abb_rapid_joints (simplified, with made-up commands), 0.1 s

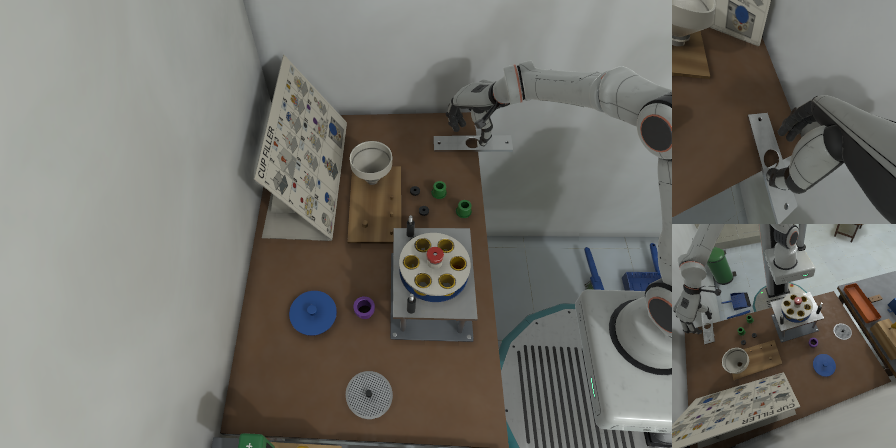R joints 61 28 97 0 24 -27, 409 -582 53, -12 -4 -99, 67 -74 -5, 68, tips 21 22 177, 33 111 178, 9 111 178, -14 57 94, -30 56 85. Torso joints 376. Base. Camera 596 445 1173, 13 -53 -84, -99 -8 -10
MoveAbsJ [60.8,27.6,96.8,0.5,24.5,-27.1], v10, fine, tool0;
g_MoveTo 67.9;
Set_thumb [21.0,21.7,176.7];
Set_index [33.4,111.2,178.0];
Set_middle [9.2,110.8,177.6];
Set_ring [-14.1,56.9,93.7];
Set_little [-30.5,55.8,84.6];
Set_torso [376.2];
Set_base [0.0,0.0,0.0];

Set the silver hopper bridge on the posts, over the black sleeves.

MoveAbsJ [58.7,27.1,97.9,-19.8,24.3,-1.5], v1000, fine, tool0;
g_MoveTo 68.1;
Set_thumb [20.8,20.8,176.9];
Set_index [33.4,111.1,178.1];
Set_middle [9.2,110.2,178.1];
Set_ring [-14.2,57.3,94.3];
Set_little [-30.0,56.4,84.6];
Set_base [-0.1,-0.1,0.0];
